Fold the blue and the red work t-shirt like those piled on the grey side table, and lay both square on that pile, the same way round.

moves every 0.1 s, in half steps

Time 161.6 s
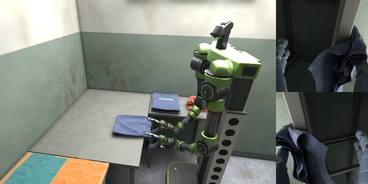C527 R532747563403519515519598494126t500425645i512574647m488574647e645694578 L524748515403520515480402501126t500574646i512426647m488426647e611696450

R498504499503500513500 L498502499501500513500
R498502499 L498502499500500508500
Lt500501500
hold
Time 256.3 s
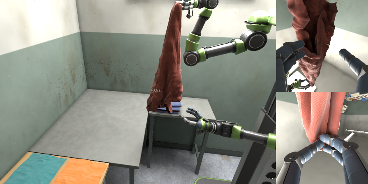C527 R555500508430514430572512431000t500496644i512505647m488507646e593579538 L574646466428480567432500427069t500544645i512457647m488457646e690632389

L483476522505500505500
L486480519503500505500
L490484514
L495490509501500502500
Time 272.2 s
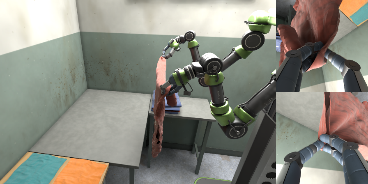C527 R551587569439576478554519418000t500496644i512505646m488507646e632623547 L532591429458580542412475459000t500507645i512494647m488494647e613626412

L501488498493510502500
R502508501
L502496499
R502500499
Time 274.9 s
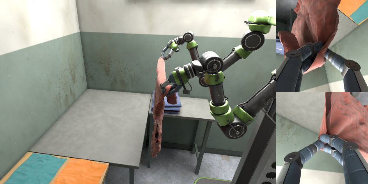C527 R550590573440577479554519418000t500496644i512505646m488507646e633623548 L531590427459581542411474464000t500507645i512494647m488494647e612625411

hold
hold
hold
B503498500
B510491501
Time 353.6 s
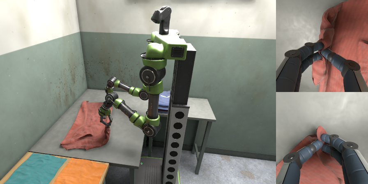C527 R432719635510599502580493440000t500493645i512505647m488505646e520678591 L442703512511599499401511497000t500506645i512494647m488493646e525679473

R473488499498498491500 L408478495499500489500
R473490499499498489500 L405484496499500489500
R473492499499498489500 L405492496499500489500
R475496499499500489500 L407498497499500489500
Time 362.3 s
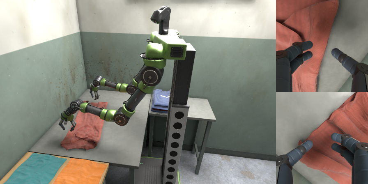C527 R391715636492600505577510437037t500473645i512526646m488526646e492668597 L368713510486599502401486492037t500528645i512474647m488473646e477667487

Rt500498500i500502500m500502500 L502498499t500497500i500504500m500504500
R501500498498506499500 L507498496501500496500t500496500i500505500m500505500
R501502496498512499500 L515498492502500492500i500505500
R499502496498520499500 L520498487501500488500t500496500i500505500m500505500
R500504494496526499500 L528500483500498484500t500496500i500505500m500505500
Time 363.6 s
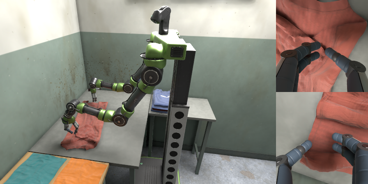C527 R389718632496600503540504408040t500471645i512528646m488528646e483663596 L382714501517598503402517490007t500514646i512489647m488489647e475666484

R498508491497544497500 L545502473500498471500t500494497i500506498m500505498
R498508491497540497500 L542502475500500471500t500499500i500501500m500501500
R498508491497538497500 L540502476501500473500t500494498i500504499m500504499
R498506491497534497500 L538500477500500477500t500491496i500506497m500506497
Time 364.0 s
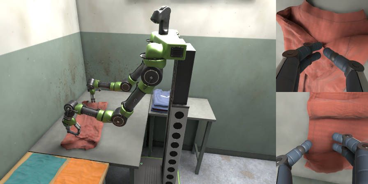C527 R389720631498600501518502402040t500471645i512528646m488528646e478659596 L389714497532595503406532490001t500510645i512492646m488492646e473665483

R498504493499528498500 L533500480502500480500t500501501i500498501m500498501
R500502494499522498500 L527500485500500484500
R501502496501516498500
hold
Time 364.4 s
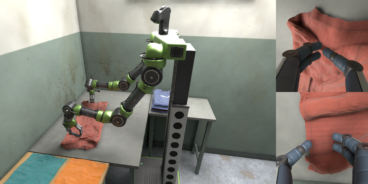C527 R388721630500600501504501400040t500471645i512528646m488528646e474656596 L393714494541591503409541490002t500510645i512491647m488490647e472665482

Li500499500
hold
hold
R502502499 L502504499
R502508499 L504512499
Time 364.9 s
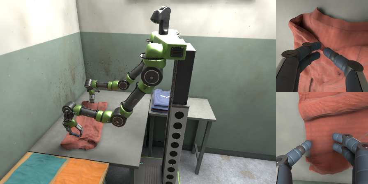C527 R388721630500600501502501400040t500471645i512528646m488528646e474655596 L394715494542591503410542490004t500511645i512490647m488490647e472665482

R502514499 L506522500
R502518501 L506528500
R502520501 L506534500
R502522501 L506540500
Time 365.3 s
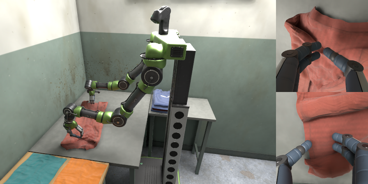C527 R388724630500600501502501400040t500471645i512528646m488528646e473655596 L394719494542591503410542490004t500511645i512490647m488490647e473665482

R504524499 L508542500
R504526499 L508542500
R502526499 L508540500
R502522501 L506538500
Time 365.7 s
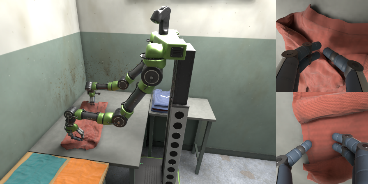C527 R388728630500600501502501400040t500471645i512528646m488528646e472654596 L395725494542591503410542490004t500511645i512490647m488490647e474666482

R502520501 L506532500
R502516501 L504526499
L504516499
hold
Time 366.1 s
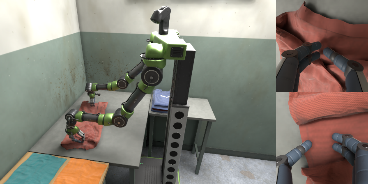C527 R388731630500600501502501400040t500471645i512528646m488528646e471653597 L396730494542591503410542490004t500511645i512490647m488490647e474666482

R504502499
hold
Rm500500501
hold
Ri500500501
R502502499500498500500t500500501 L509500498500498500500
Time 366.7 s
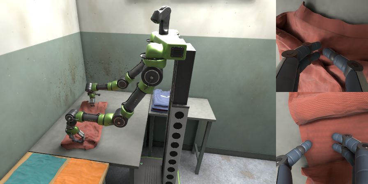C527 R388731630500600501502501400040t500471645i512528647m488528647e471653597 L396730494542591503410542490003t500510645i512490647m488490647e474666482

R501502498500496500500 L513500497t500502501
R499502496 L519500497500496500500
R497502495500494500500 L521500498500496500500
R495502495500494500500t500500499m500501500 L525500499500494500500
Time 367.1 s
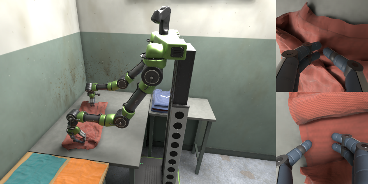C527 R388731630500600501505501400039t500471646i512527647m488527647e471653597 L398730494541591504410541488003t500511645i512490647m488490647e476668482

R495502495500494500500i500501500 L527502499t500502501
R496502493500494500500m500502500 L528502497499494502500
R496502493500492500500i500502500 L530502498
R496502493500492500500 L532502499500494500500
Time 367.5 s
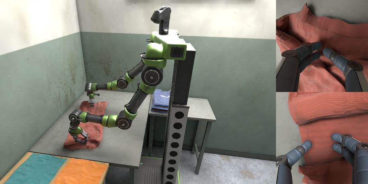C527 R386731629500600500508500400039t500471645i512527646m488527646e470652597 L402730494540591505410540485003t500510645i512490647m488490647e481670481

R494502492500492500500m500502501 L534502499500494500500t500503501
R494502490500492500500 L534502499500494500500
R494502490500490500500t500500501i500502501m500502501 L536502498500494500500
R494502490500490500500 L538502498500494500500
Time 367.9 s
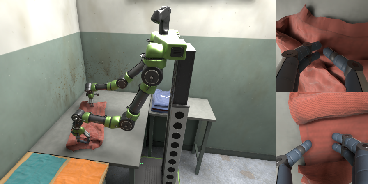C527 R385731628500600500513500401040t500471645i512528647m488527647e470651596 L407730493540592506410540482003t500511645i512490647m488490647e485672480

R493502490500490500500m500503501 L538502498498492499500
R493502488500490500500 L540502499498492499500
R493502488500490500500 L540502499499492502500
R494504486500490500500 L542502499499492502500
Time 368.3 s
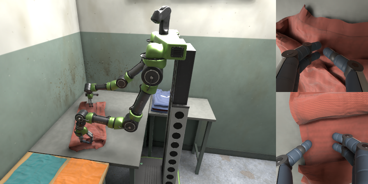C527 R384731627500600500518500402041t500471646i512529647m488528647e469651596 L412730493539592508411539478004t500511645i512490647m488490647e491674480

R494504486500488500500m500502500 L543502502499492502500
R492504483500488500500 L545502502500492500500
R492504483500488500500 L545502502500492500500
R492502483500488500500t500500499i500501500 L547502503500492500500
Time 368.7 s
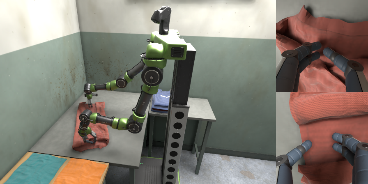C527 R382731625500600500524500403041t500471646i512528647m488529647e468650595 L418730493537592509411539475004t500511645i512490647m488490647e498676479

R492502483500488500500 L548502501500490500500
R492502483500488500500 L548502501500490500500
R490502483500488500500i500501500 L549502501500490500500
R491502481500486500500 L551502504500490500500
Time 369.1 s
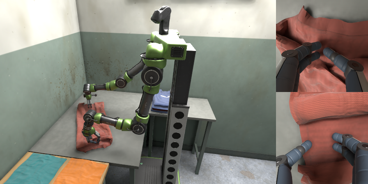C527 R380731622500600500530500405040t500471645i512528646m488528646e468650594 L425730493536592511413538470004t500511645i512490647m488490647e505678478

R491502479500486500500 L551502504500490500500
R492502477500486500500t500500501 L552502506500490500500
R492502477500486500500m500501501 L552502506500490500500t500502502
R492502477502486501500 L552502506500490500500
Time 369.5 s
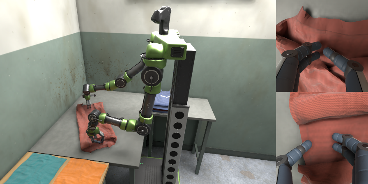C527 R378731619500600500537500407041t500471646i512528646m488528647e467649593 L433730494535593513414537465004t500511646i512490647m488490647e512679477

R492502477500486500500 L552502506500490500500
R492504475500486500500 L554504507500488500500t500503501
R492504475500486500500 L554504509500488500500
R493504473500484500500i500500501 L556504509500488500500
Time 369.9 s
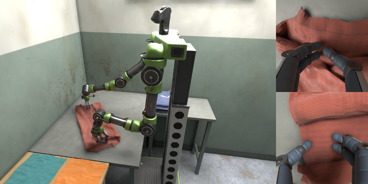C527 R376731616500600500544500410040t500471646i512528646m488527647e466648592 L440730495534593515416537460003t500511646i512490647m488490647e519679476

R494504471500484500500 L556504509500488500500
R494504471500484500500 L556504509500488500500
R494504471500484500500m500503500 L555502511500488500500
R492504469500484500500 L554502513500490500500
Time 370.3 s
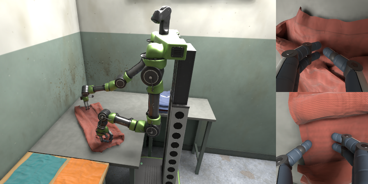C527 R375731612500600500551500414040t500471646i512527647m488527647e466648590 L448730497532593517419536455004t500511646i512490647m488490647e527679474

R492504469500484500500i500502500 L554504513500488500500t500504501
R495504467500484500500 L554504513500488500500
R495504467500484500500t500500499 L554504513500488500500
R495504465500484500500 L556504516500488500500t500503501
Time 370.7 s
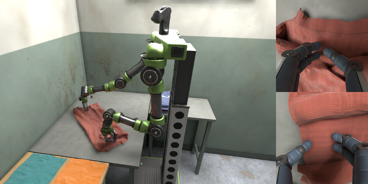C527 R373731607500600501558500419040t500471645i512527646m488528646e466648589 L456730499530593519421536450004t500511645i512490647m488490647e534678471

R495504465500484500500i500502501 L556504516502488501500
R495502465500484500500m500502501 L554504515502488499500
R497502466500486500500 L551504517502488499500t500503501
R499502475500490500500t500500501 L538502513
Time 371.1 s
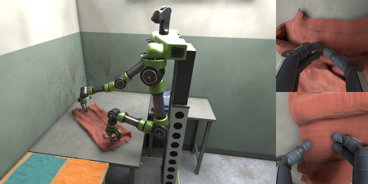C527 R372731603500600501565500424040t500471645i512528647m488528646e465648587 L464730501529593521425536445004t500511645i512490647m488490647e540677468

hold
R502504492
Ri500502500
hold
Rm500501501
R505504497500498500500 L506504502
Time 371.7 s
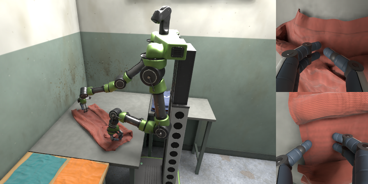C527 R372731601500600501566500425041t500471646i512529647m488529647e465648586 L465730502529593522425536444004t500511645i512490647m488490647e542677467

R503504488500494500500 L517504505500496500500
R502504478500490500500 L532504511500492500500
R500504469500486500500 L543504516500490500500
R500504465500486500500 L549504518500488500500
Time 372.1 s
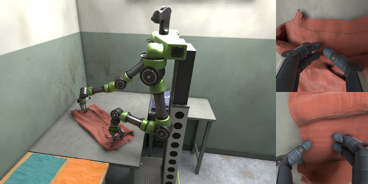C527 R371731599500600500569500428040t500471646i512529647m488527647e466648585 L469730503528593522427536442004t500511645i512490647m488490647e544676465

R500504463500484500500 L550504520501488498500
R501504461500484500500t500500499i500501500 L550504520501488498500
R501504461500484500500 L548504522502488499500
R501504461500484500500 L548504522502488499500
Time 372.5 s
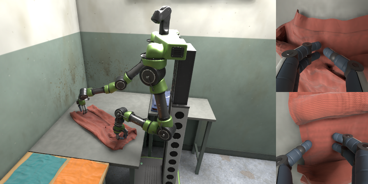C527 R371731594500600500575500433040t500471645i512529646m488527647e466649583 L476730506526593524431536437004t500511645i512490647m488490647e547674460

R503504461500484500500i500500501m500503500 L548502522502488499500t500503502
R503504461500484500500t500500501 L546502521501488498500
R505504462500484500500 L546504521501488498500
R505504462500486500500 L543504523502488499500
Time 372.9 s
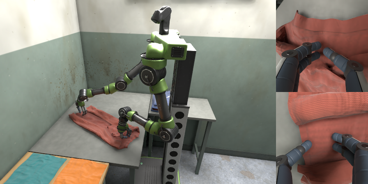C527 R370731588500600500580500440040t500471645i512528647m488528646e467649581 L482730509525593526435536433004t500511646i512490647m488490647e549673455

R505504460500486500500 L543504523502488499500
R505504460500486500500 L542504522502490499500
R507504460500484500500 L541504524501490498500
R507504460500484500500 L541504524501490498500
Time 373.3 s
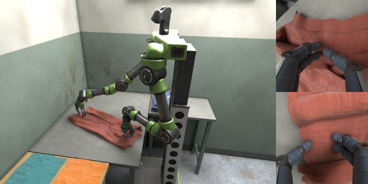C527 R370731582500600501584500446040t500471646i512527647m488529646e468650579 L488730513523593529439537430003t500511645i512490647m488490647e548672450

R507504460500484500500m500501501 L539504523501490498500
R507504460500486500500i500502500 L537504523502488499500
R508504463500486500500 L537504523502488499500t500504502
R510504463500486500500 L537504525502490499500
